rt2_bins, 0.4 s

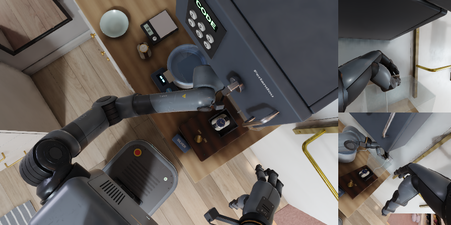R 386 -201 1208, 0 0 -100, 100 0 0, 96, tips 17 -13 122, 29 106 123, 6 107 125, -18 107 121. L 647 -112 1080, 14 -79 -60, -81 25 -53, 8, tips 18 -30 122, 24 -55 124, 6 -55 123, -13 -54 121. Camera 339 35 1906, 7 7 -100, 68 -73 0

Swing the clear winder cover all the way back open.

0 128 128 128 128 128 128 0 128 128 128 128 128 128 128 128 128 128 128 128 157 121 114 131 138 138 240 128 127 128 129 126 129 128 128 128 128 128 128
